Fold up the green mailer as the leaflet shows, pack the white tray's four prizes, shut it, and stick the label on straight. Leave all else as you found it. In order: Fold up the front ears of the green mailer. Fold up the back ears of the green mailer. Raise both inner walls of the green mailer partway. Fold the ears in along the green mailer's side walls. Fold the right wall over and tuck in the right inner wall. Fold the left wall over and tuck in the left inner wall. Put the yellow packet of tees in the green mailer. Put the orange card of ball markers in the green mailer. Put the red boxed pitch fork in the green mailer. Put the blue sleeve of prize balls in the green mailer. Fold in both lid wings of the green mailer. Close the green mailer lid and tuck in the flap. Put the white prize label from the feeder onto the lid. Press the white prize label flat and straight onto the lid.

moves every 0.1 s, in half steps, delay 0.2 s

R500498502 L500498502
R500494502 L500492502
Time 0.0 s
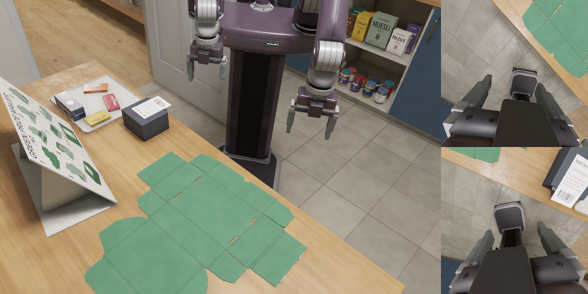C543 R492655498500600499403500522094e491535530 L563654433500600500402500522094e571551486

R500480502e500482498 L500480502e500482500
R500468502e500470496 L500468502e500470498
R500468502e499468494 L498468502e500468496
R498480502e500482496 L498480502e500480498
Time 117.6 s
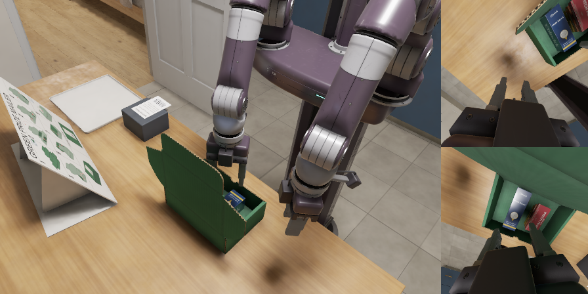C543 R502662401503600493400503509061e516551445 L535653360492600504517498598034e569543394

R409474565496454500500 L411466495501568508500
R407474564496454500500 L415480484501564508500
R407472562496452500500 L448492486501540506500
R408468553496452500500 L483496496
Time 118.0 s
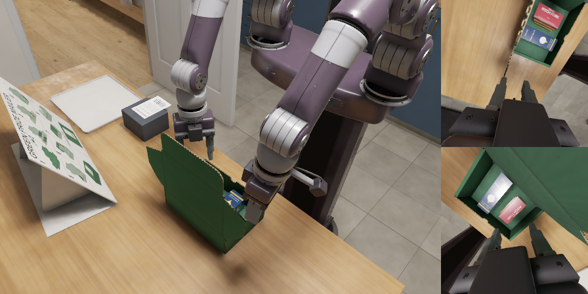C543 R482657415506599491404503474061e505546456 L516645359491599509563499578034e562548394

R409454529496452502500 L500498502500502502500
R413446500496452502475
R433458466498456502500 L504498500
R455480445498464500500
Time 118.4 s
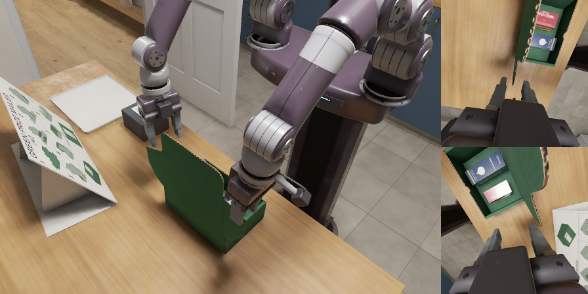C543 R462648421509599490419501441059e496546463 L514645359490599510568500573034e561549394

R479494458498478500500
hold
hold
hold
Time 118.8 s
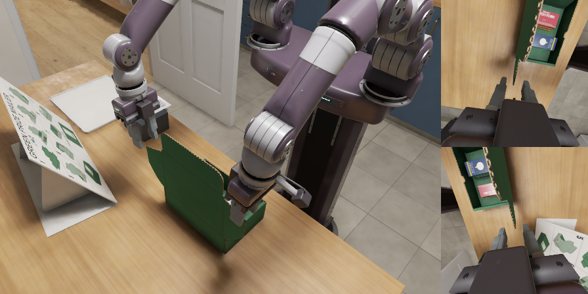C543 R456646413511599491431501427036e492551459 L514645358490599510568500573034e561549393

hold
hold
L500500500
hold
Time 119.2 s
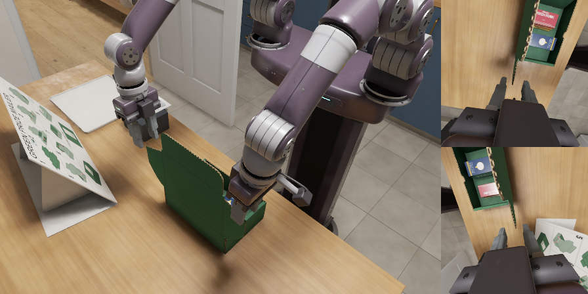C543 R456645413510599490431500428036e492551459 L514645358490599510568500574034e561549393

R502496502
hold
hold
hold
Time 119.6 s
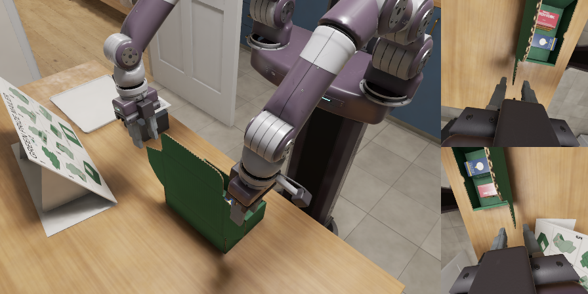C543 R456645413510599490431500428036e492551459 L514645358490599510568500574034e561549393

R502500500
R504500500
R504498500
hold
hold
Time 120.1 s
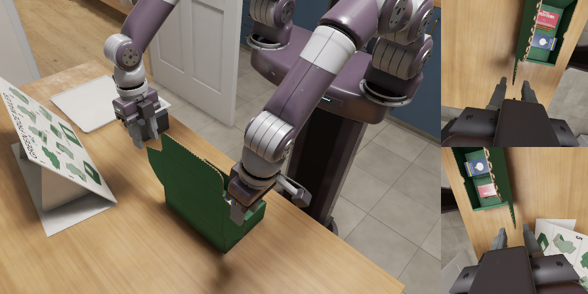C543 R456645413510599490431500428036e492551459 L514645358490599510568500574034e561549393

hold
R507514495 L497514504
R513530488500500500497 L493528509
R516534486500502500500 L493534511
R517532488 L493532511500500500496
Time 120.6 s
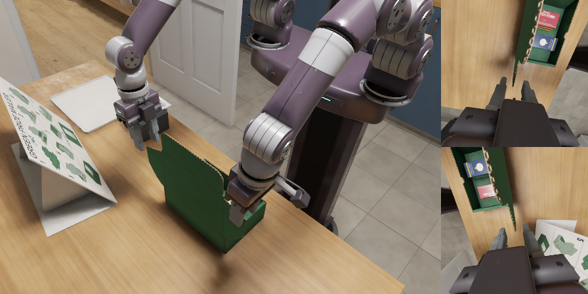C543 R457649411510599491431500428036e492553457 L513648359490599510568500574034e559551393

R511518495498502500497 L497518506
R506504499498506500467 L501504506500496502470
R513498508500532502500 L510498513500468502500
R522498517500562502500 L515498524500438500500
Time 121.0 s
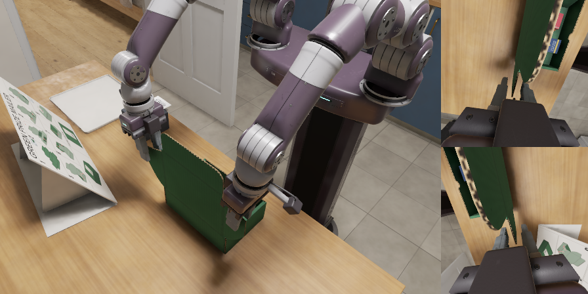C543 R459653409510599490429500430004e492555456 L512653360490599510567500574003e558554393

R530500517500576500500 L516498530500424500500
R534498512502580500500 L512498533500420500500
R535498508502580500500 L506498534500420498500
R535498504502578500500 L500498534502422498500
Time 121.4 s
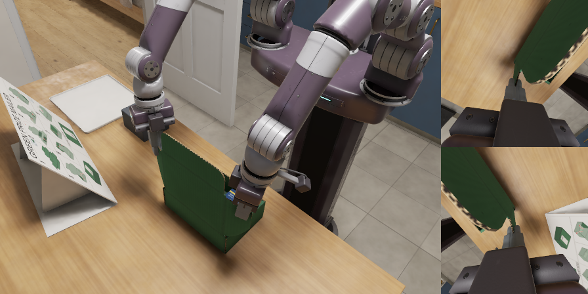C543 R464653412503599486403499474002e497549458 L514653365485599503521501598002e560548397

R536498498502576498500 L496498535502424500500
R536500494502576498500 L492498535502424500500
R535500488502576500500 L486498534502424500500
R532500484500576500500 L482498532502426502500
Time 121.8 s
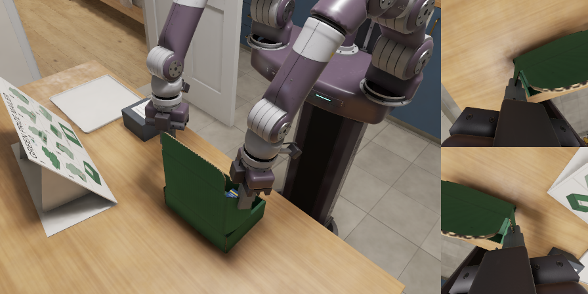C543 R471653412495599487406500534002e503545458 L514653372487599494461501592002e559544403

R532500480500574498500 L478498531502426502500
R528498479500568498500 L475498527502432500500
R520498483500540498500 L480498519502460500500
R511498491500510500500 L489498511500490502500
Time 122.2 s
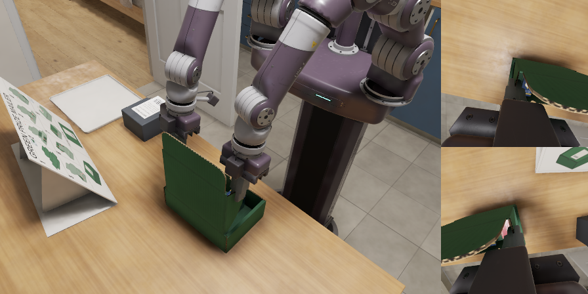C543 R476653409488599492441500580002e508546454 L511653376493599488417501555002e555545408

L495498509500502502500
R510492497500496500522 L495492509500504502522
R512454499 L497454512
R514414500502494500500 L503420512502506500500
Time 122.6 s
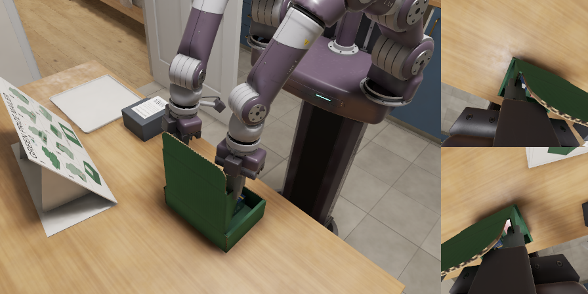C543 R477653408488599492446500584014e509545454 L510653377493599488413500549002e555545409

R521394487502488498500 L515436492506506503500
R524396463502482498500 L524472469511508505500
R527414436502480498500 L525494453513508507500
R529434420502480498500 L522498449513508507500
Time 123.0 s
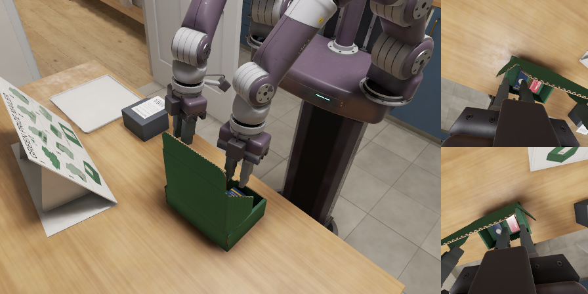C543 R480633405489599491440500580024e514536459 L512641376490599492415496553024e561538409

R520464417502482498500 L520500451513508507500
R511484424500484500526e496532448 L521500457513508507500e509510477
R504496453500490500500 L514512464515508506500
L504526469515508506489
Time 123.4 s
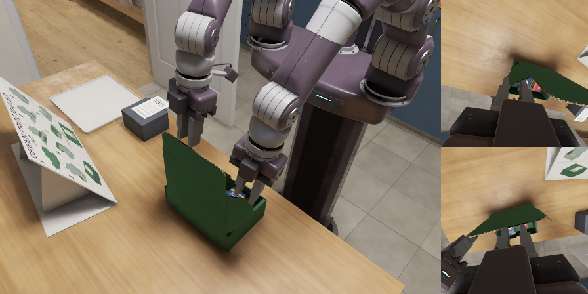C543 R484624387491599492430500571024e516540451 L516641365485599503419486557024e565541400

L495538476515508508500
R498500504 L488542483513508508480
R500508504 L491528491
R502518504 L498510498
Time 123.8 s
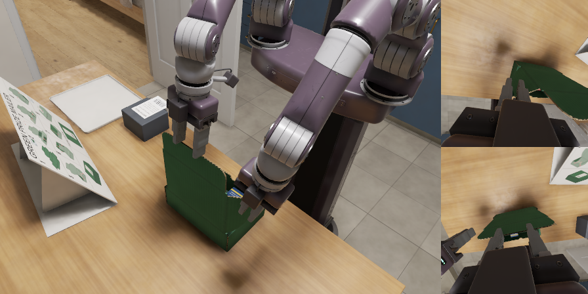C543 R485624385491599491428500570050e515541449 L516649359480597516424475560000e564550391

R507514509
R517512520 L500498504500500500500
R523516527
R530522535 L500500500
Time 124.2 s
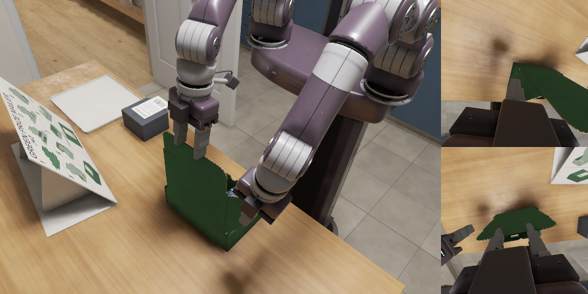C543 R486625387491599490428500570050e516540450 L515650359480597516425474560000e563552390

R535530536
R535540536
R530554531
R523562523
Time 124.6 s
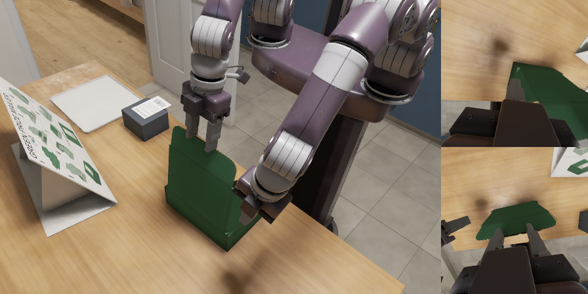C543 R493628394491599490428501570050e520536454 L515650359480597516425474560000e563552390

R516556514
R511552509
R507552507
R502550502
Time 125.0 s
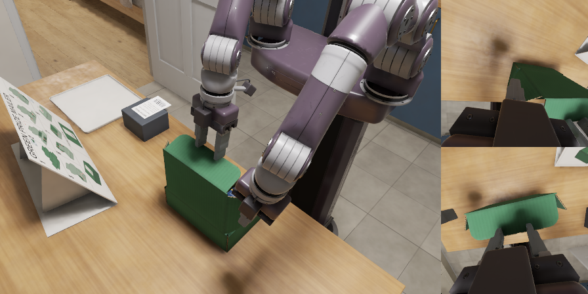C543 R496640397492599491428500570050e520539452 L515651358480597516425474560000e563552390

R498532500
hold
R500504502
hold
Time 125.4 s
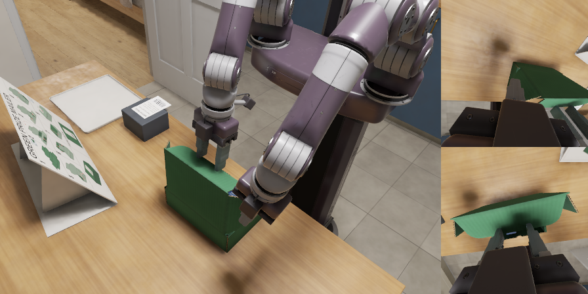C543 R496647397491599491428500570050e519542450 L515651358480597516425474560000e563552390

hold
hold
hold
R508494533500500496460 L500498504
R508486564497500492460 L503498506
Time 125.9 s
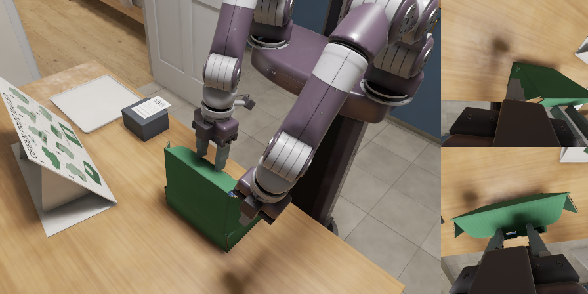C543 R496647397491599491428500570050e519542450 L515651358480597516425474560000e563552390

R480474581497502490460 L503496508500498500500
R450466583497502488488 L503496508
R427470577496502486500 L501498508
R414480569496502486500 L501500506500498500500
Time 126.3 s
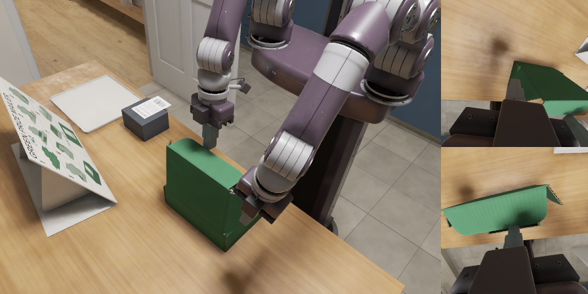C543 R492642412498599488429507570000e516534461 L516650359479596516424474560000e563551390

R404492560497502488500
R401504546497500488500 L502498502
R403518518497500488500
R412530484497502488500
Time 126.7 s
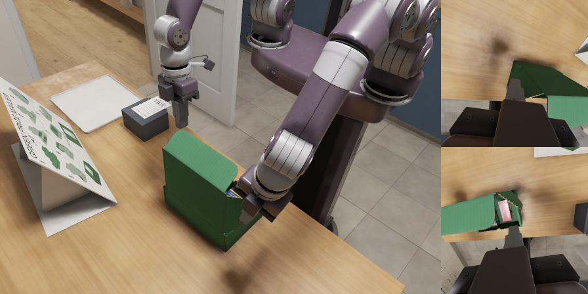C543 R472640424508598484431517570000e503535468 L516651360479596516424474559000e564551391

R438544451497502488500
R467550427497502488500 L500500504
R501532437 L490498513
R527508456 L475498525
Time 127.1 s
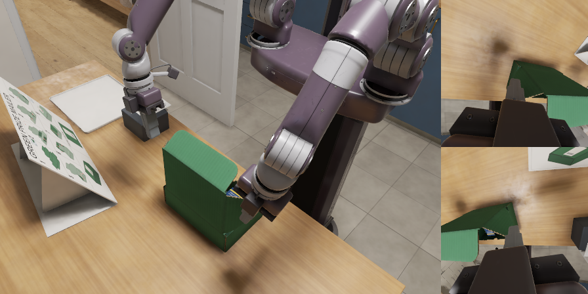C543 R458649415518597482434525570000e490551461 L515651360479597516424474559000e564551391

R538496467 L468496534
R539496471 L468496536
R531498474498500500500 L472498532
R526500481 L479500525
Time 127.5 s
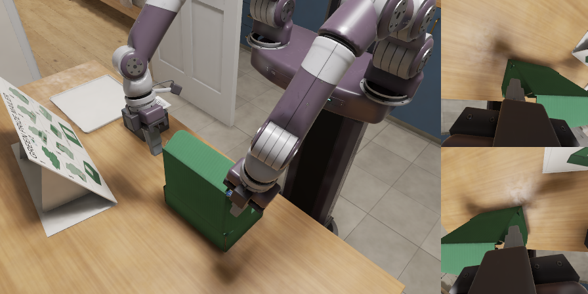C543 R465651407518597482434525571000e493552457 L509650366480597516424474559000e560551394

R517500488 L490500515
R515500492
hold
hold
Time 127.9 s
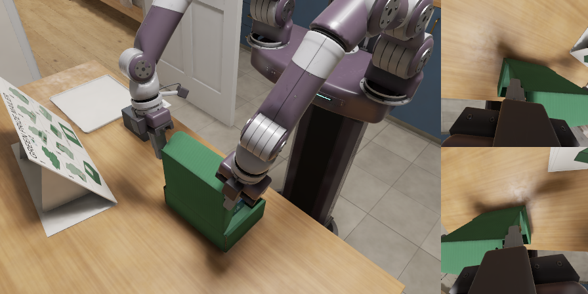C543 R466650405516597482434524571000e494552456 L507650368480597515423475559000e559550396

hold
R513500492
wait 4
R527504511 L509506527
R544510529 L528510545
R553516540 L537518554
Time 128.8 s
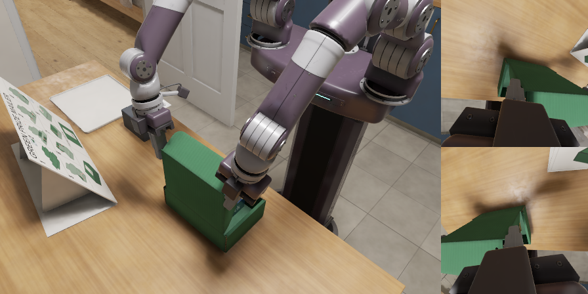C543 R467650406516597482434524571000e495550456 L507650368480597514423476559000e559549397

R553522538 L535524554504502502500
R548528534 L530530551
R546534531 L528534547
R544540529 L526540545
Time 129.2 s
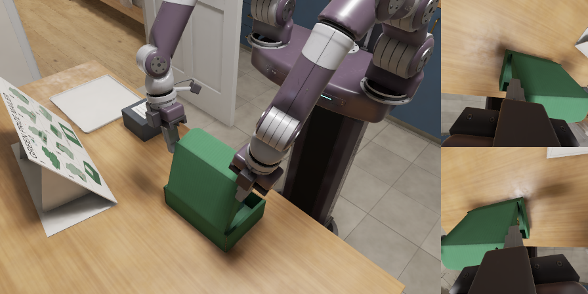C543 R475653415515597481434524571000e498546460 L516653378479597514423475559000e562545400

R541544525 L523542542
R539548522 L521546538
R534550518 L518550534
R532552514 L514552531
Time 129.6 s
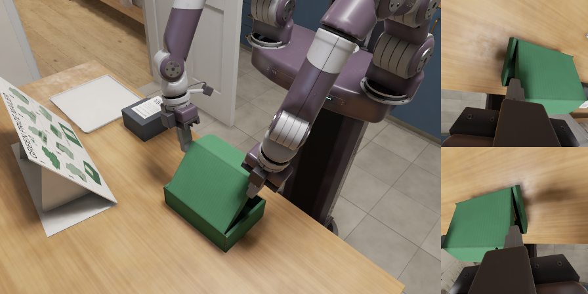C543 R482661422515597481434524571000e499548460 L522661385480597514423475559000e562547401

R527552511 L509550527
R523534503 L502534520
hold
hold
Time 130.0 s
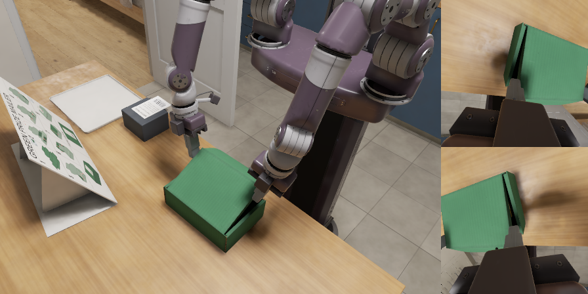C543 R485671426515597482434524571000e497554459 L526671389480597514423475559000e561553400

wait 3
R511502495
hold
hold
R490496513 L517496488
R465492526498494496500 L535486470502506502500
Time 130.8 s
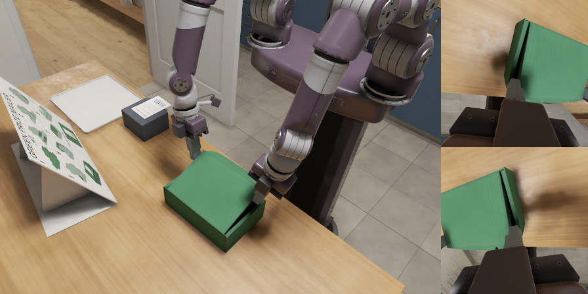C543 R486672426516597482434524571000e497554459 L526672389480597514423475559000e561553400

R446492500490474501500 L529460474494526501500
R437494463485452506500 L511434491484550500500
R433494446483442510500 L500426500480562498500
R437494443481440512500 L494428503479562496500
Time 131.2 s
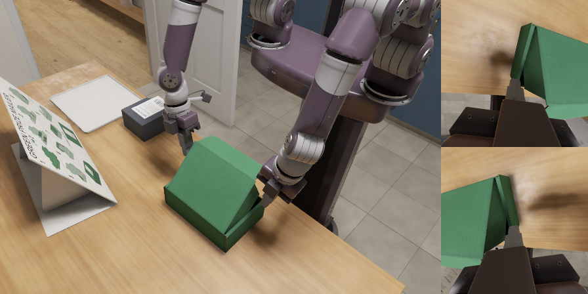C543 R477671427518596480425527560000e492556462 L531666385481597514432477570000e566547400

R452498433479440513500 L485436510479562496500
R469504427481442512500 L474446519481562496500
R484508419481440512500 L461454529481564496500
R500512417479440511500 L454464536480562498500
